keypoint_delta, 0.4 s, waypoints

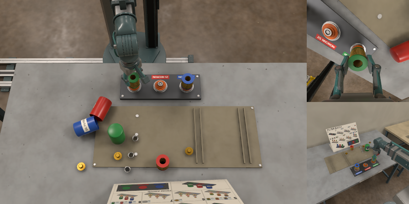R -103 1083 607, 0 100 0, -77 0 -64, 47. Base. Camera 1167, -2 91 42, 100 2 0

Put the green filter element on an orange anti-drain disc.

R499504501497499496505499503
